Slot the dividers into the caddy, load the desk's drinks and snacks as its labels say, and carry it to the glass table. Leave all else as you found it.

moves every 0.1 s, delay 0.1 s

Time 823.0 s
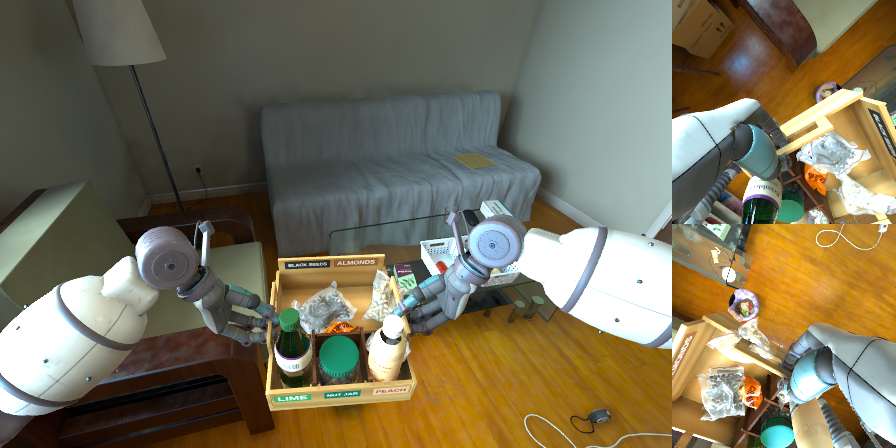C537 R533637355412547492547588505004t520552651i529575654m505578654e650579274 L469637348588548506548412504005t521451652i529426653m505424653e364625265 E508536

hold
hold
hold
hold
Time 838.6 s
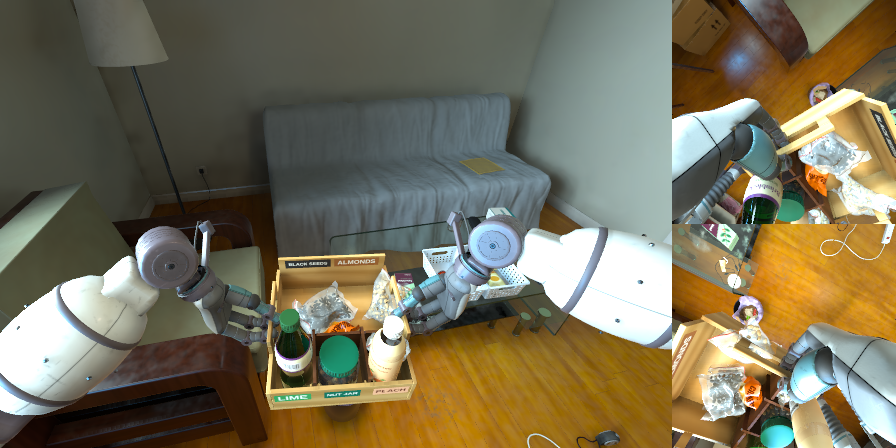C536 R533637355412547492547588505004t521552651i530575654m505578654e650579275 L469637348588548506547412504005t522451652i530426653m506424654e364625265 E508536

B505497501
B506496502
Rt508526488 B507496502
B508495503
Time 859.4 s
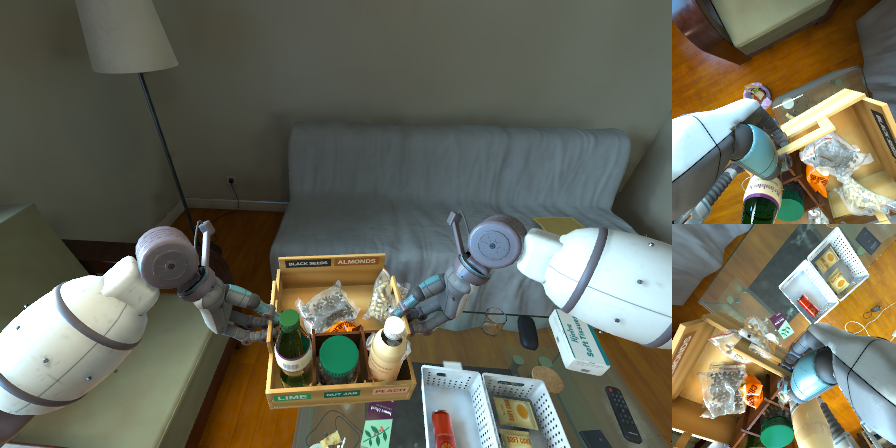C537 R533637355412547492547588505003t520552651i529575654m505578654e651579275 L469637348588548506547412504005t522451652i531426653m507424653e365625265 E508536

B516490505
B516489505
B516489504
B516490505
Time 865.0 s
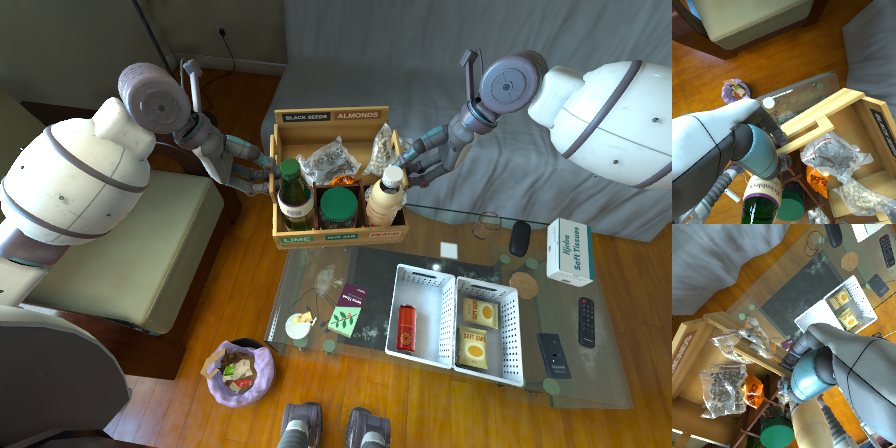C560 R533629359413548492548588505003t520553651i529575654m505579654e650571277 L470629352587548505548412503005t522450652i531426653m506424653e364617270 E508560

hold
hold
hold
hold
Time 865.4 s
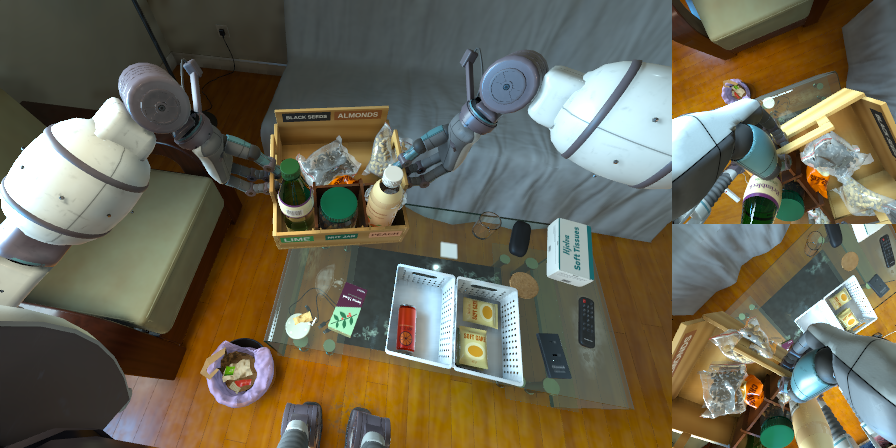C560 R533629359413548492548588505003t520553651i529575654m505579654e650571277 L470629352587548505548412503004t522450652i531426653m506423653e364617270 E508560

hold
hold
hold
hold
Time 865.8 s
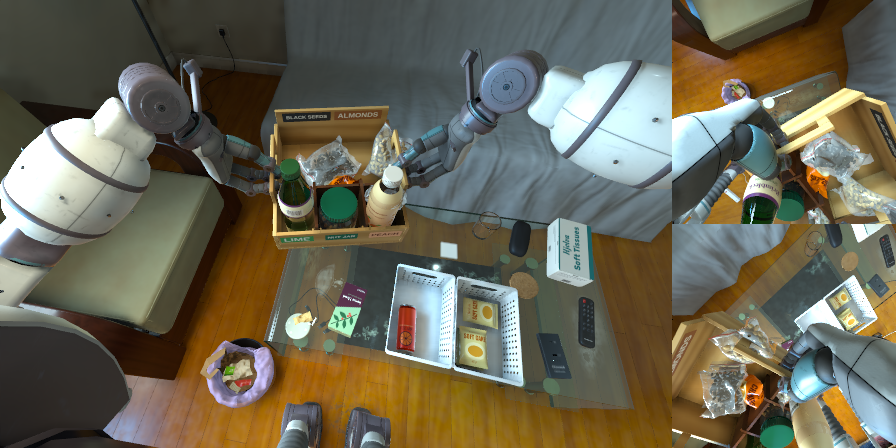C560 R533629359413548492548588505003t520553651i529575654m505579654e650571277 L470629352587548505548412503004t522450652i531426653m506423653e364617270 E508560

hold
hold
hold
hold
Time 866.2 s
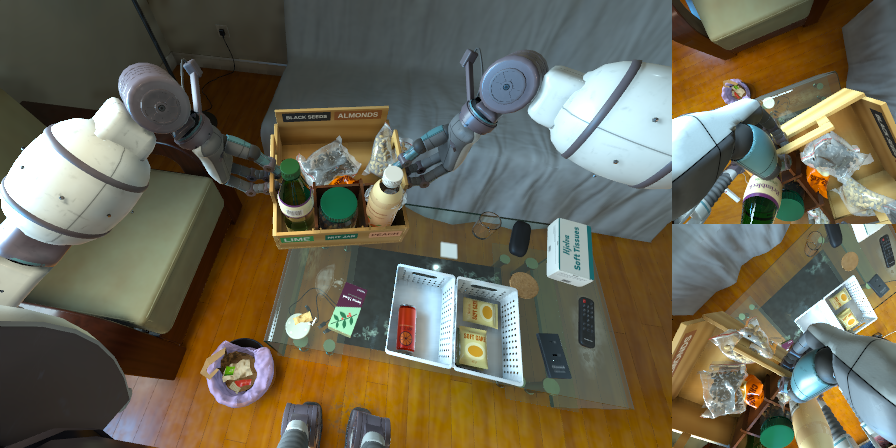C560 R533629359413548492548588505003t520553651i529575654m505579654e650571277 L470629352587548505548412503004t522450652i531426653m506423653e364617270 E508560

hold
hold
hold
hold
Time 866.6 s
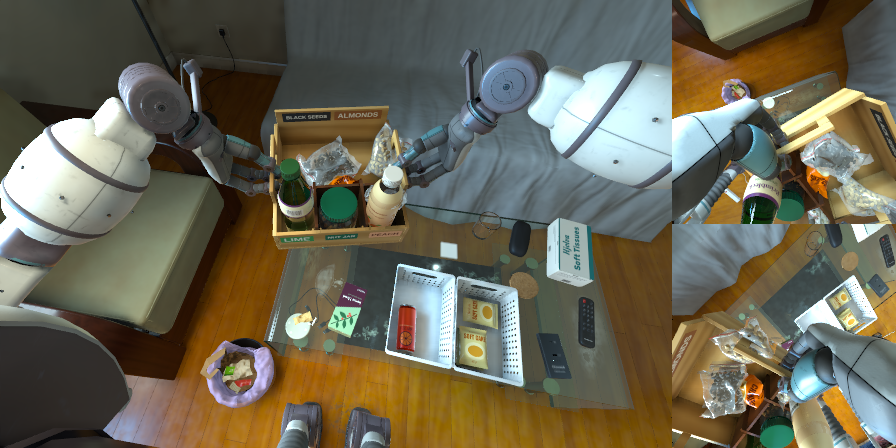C560 R533629359413548492548588505003t520553651i529575654m505579654e650571277 L470629352587548505548412503004t522450652i531426653m506424653e364617270 E508560

hold
hold
hold
hold
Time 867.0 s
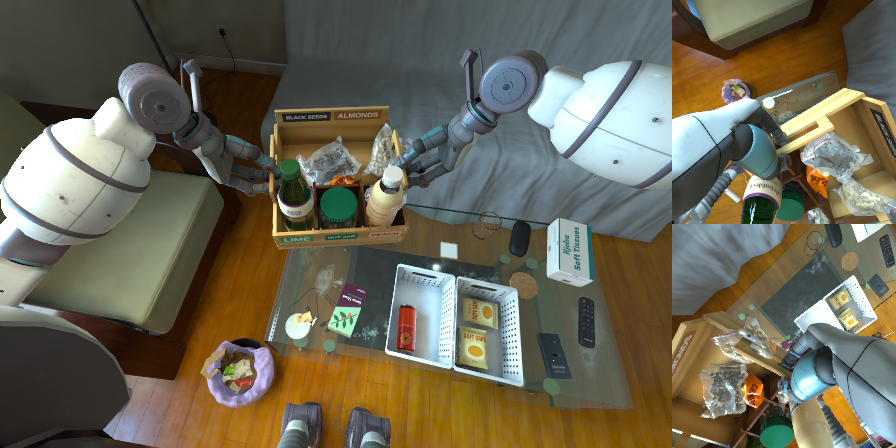C560 R533629359413548492548588505003t520553651i529575654m505579654e650571277 L470629352587548505548412503004t522450652i531426653m506423653e364617270 E508560

hold
Lt505477490m500513494
hold
hold
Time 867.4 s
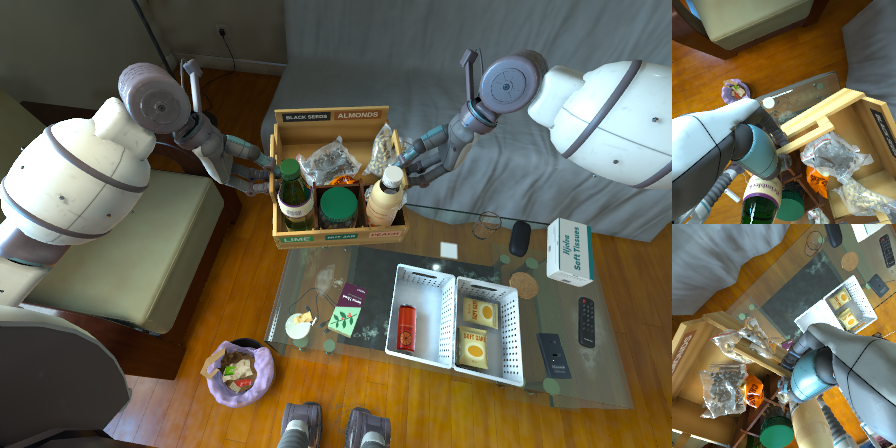C560 R533629359413548492548588505003t520553651i529575654m505579654e650571278 L470629352587548505548412503004t522450652i531426653m506423653e364617270 E508560

hold
hold
hold
hold
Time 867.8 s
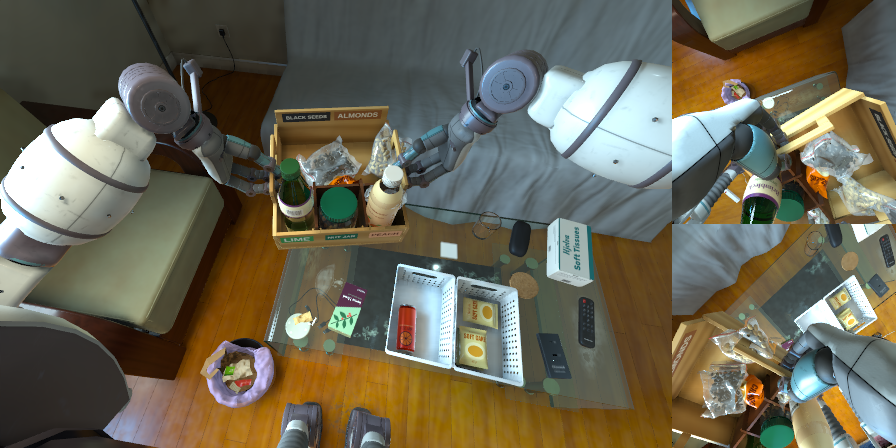C560 R533629359413548492548588505003t520553651i529575654m505579654e650571278 L470629352587548505548412503004t522450651i531426653m506424653e364617270 E508560

hold
R501496499
hold
hold
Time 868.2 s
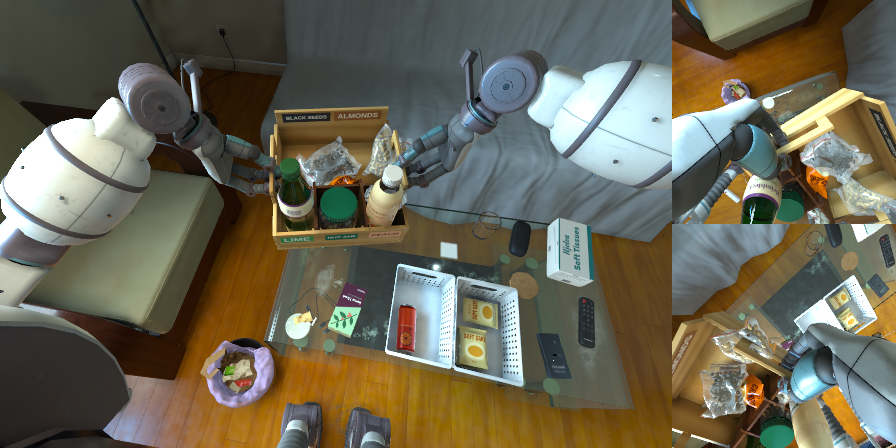C560 R533629359413548492548588505003t520553651i529575654m505579654e650571278 L470629352587548505548412503004t522450651i531426653m506424653e364617270 E508560

hold
hold
hold
hold
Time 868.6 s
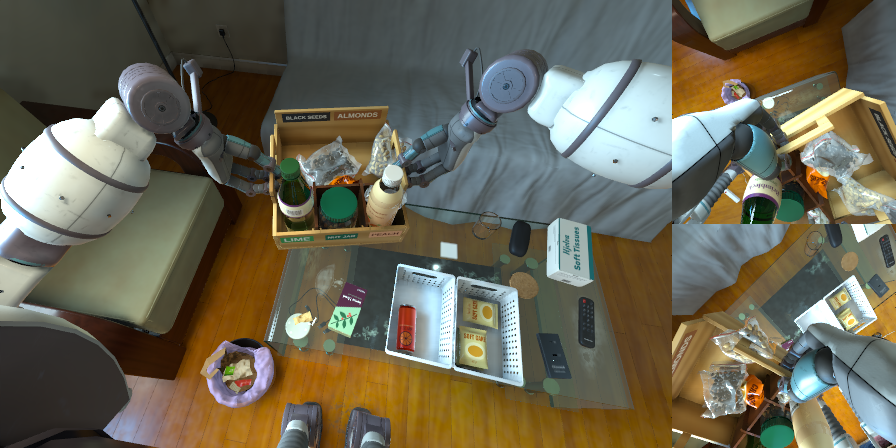C560 R533629359413548492548588505003t520553651i529575654m505579654e650571278 L470629352587548505548412503004t522450651i531426653m506424653e364617270 E508560

hold
hold
hold
hold
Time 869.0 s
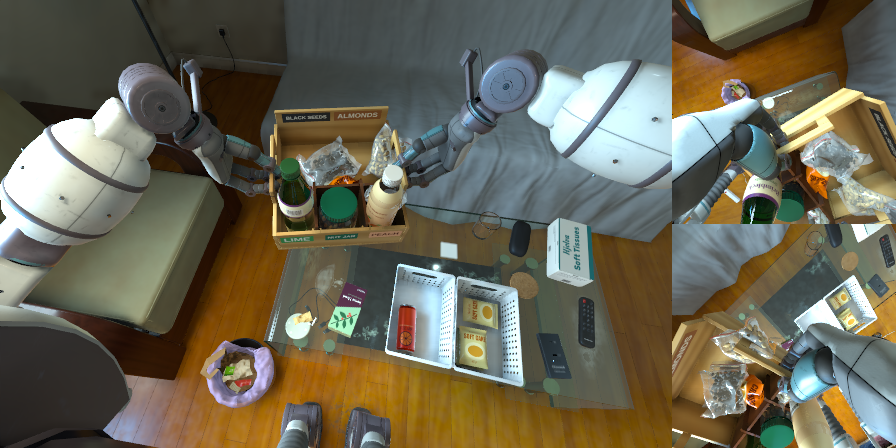C560 R533629359413548492548588505003t520553651i529575654m505579654e650571278 L470629352587548505548412503004t522450651i531426653m506424653e364617270 E508560

hold
hold
hold
hold
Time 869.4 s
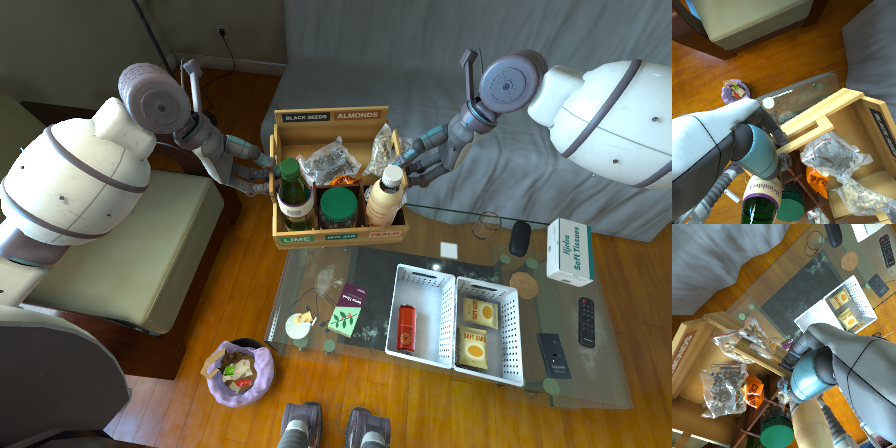C560 R533629359413548492548588505003t520553651i529575654m505579654e650571278 L470629352587548505548412503004t522450651i531426653m506424653e364617270 E508560

hold
hold
hold
hold
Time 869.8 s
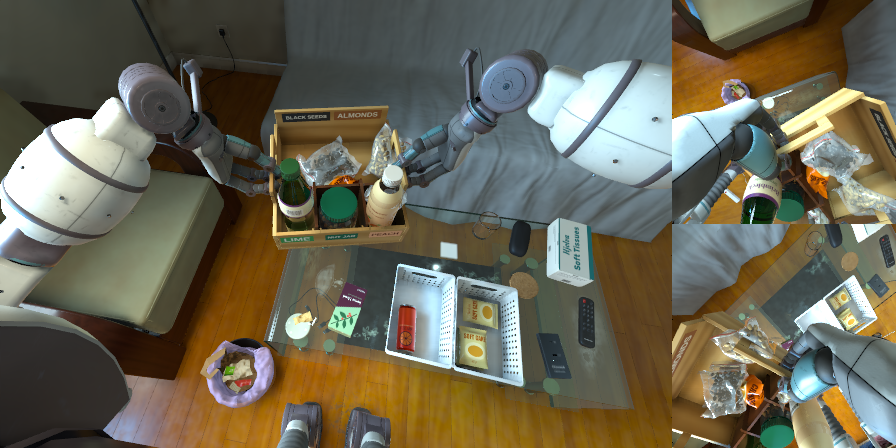C560 R533629359413548492548588505003t520553651i529575654m505579654e650571278 L470629352587548505548412503004t522450651i531426653m506424653e364617270 E508560

hold
hold
hold
hold
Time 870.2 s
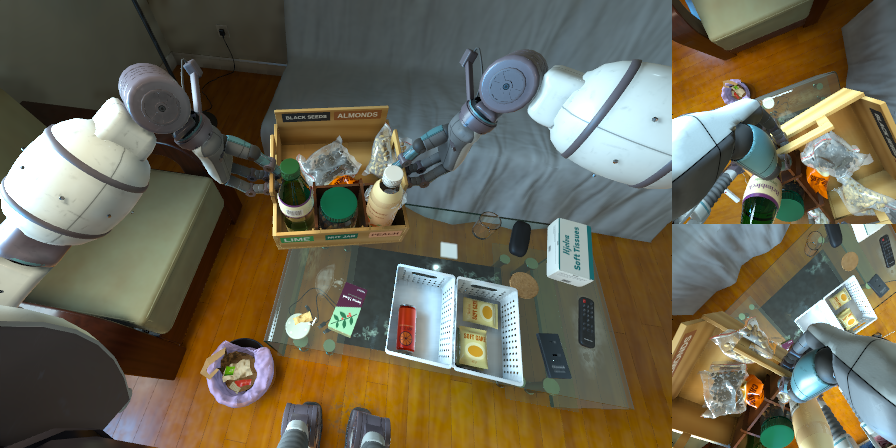C560 R533629359413548492548588505003t520553651i529575654m505579654e650571278 L470629352587548505548412503004t522450651i531426653m506424653e364617270 E508560

hold
R504516504499503501500 L501516511500502499500t504478491i498521491m501513495
R507535510499506500500 L503536524500505498500
R509548513499508500500 L505549531499506498500
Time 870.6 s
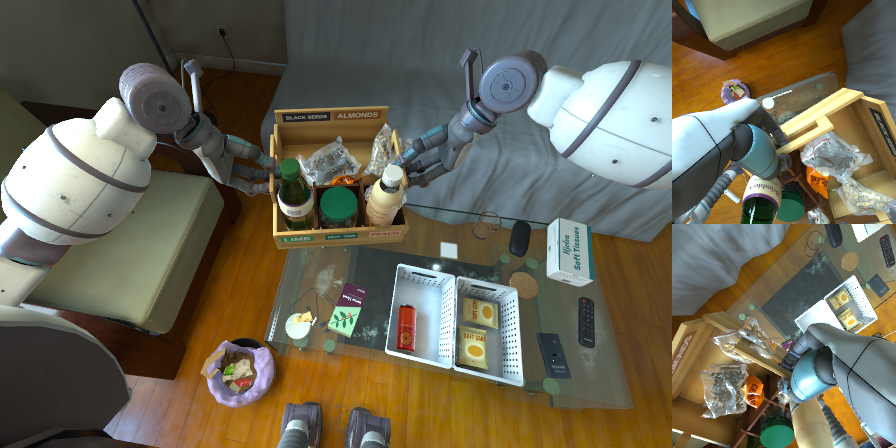C560 R534634361413548494548588504003t521553651i529575654m505578654e649574279 L471634356588548503548412502004t522450652i529426653m506424653e367620272 E508560

R509544515500508501500e496516498 L505546533500506498500
R509541514500508500500 L504543532501506499500
R509542511500508500500 L504544529501505499500
R509542511500508500500 L504544528501505499500
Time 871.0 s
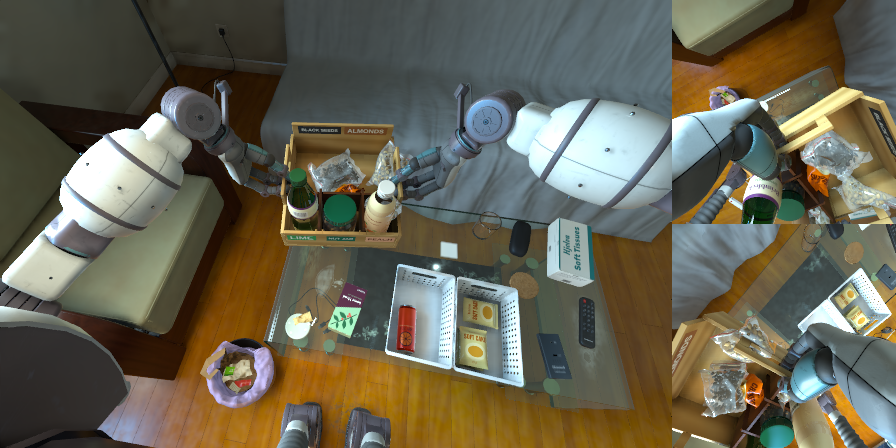C561 R537653366413549502549587499003t520553651i529575654m505578654e646581277 L473654367588547493547412497004t522450652i528426653m506424653e376625277 E508560

R508543510500507500500 L503545526501504499500
R508544510500506500500e490518501 L503545524501504499500
R507543509500506500500e489517502 L502545521500503500500
R506543506500506500500e488517502 L501544518500502500500
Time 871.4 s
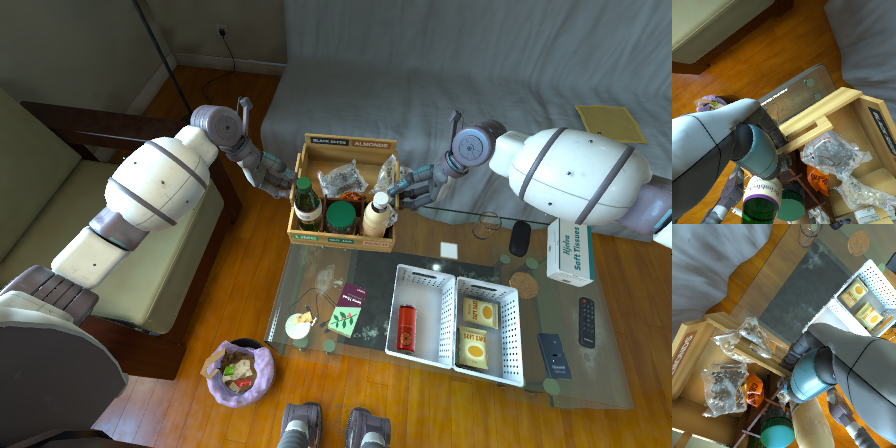C561 R539673371413549509549587495003t520553651i529575654m505578654e641589279 L476674378588546486545411493004t522450652i528426653m506424653e386629283 E508560

R506542505500505500500t505526487i500480492m501487496e488519501 L500543514501502500500
R505541503500504500500e487519501 L499542511501501499500
R505540502e487519501 L499542508
R505539501e487518501 L498541505500499500500
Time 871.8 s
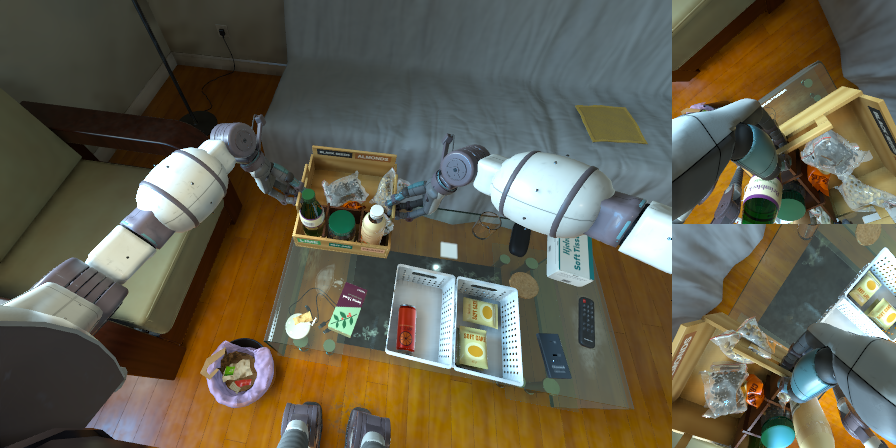C560 R540692374414550513549587493003t520554651i529576654m506579654e635597280 L478693384587545482544411491004t521450652i528426653m506424653e394632286 E508560

R504540499e486519500 L497540501
R504539499e485520500 L496540500
R504538499e485519500 L496539499
R504538499e484519500 L496539499
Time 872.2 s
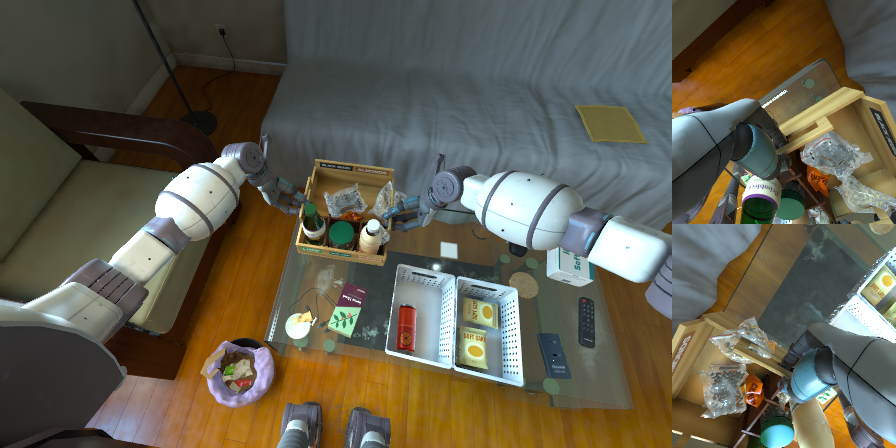C560 R540709375414550514549587493003t520553651i529576654m506579654e628606281 L478711385587545482545411491004t521450652i528426653m506424653e401636287 E508560

R504537498e484519500 L496537499500499500500
R504521499e490511499 L496522500t503477491m501514495
R504505499e498503499
Re502498499
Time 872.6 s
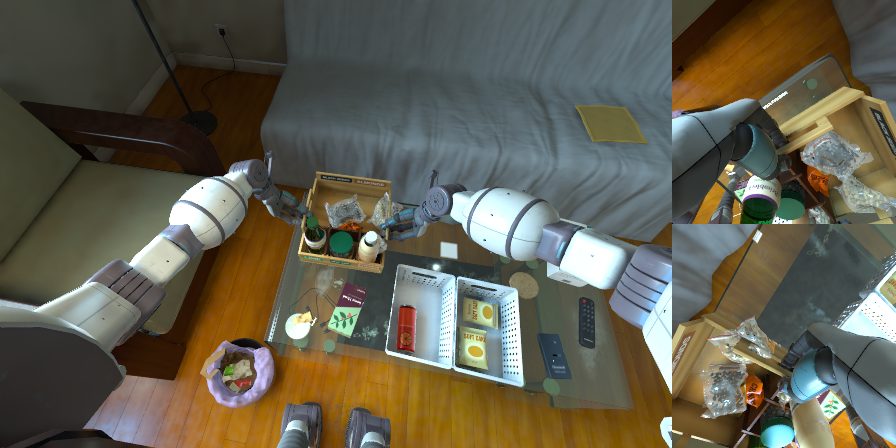C561 R540723374414550513549587492003t520554651i529576654m506579654e623611281 L478724384587545482545411491004t521450652i528426653m506424653e406637287 E508560

hold
hold
hold
hold
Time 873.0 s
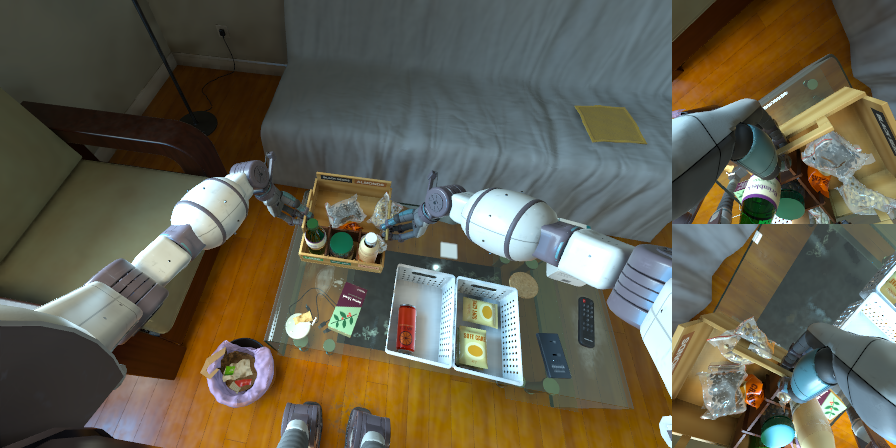C560 R540723375415550514550587493003t520554651i529575654m506579654e623611281 L478724385587546482545411491005t521450652i528427653m506424653e406637287 E508560

hold
hold
hold
hold
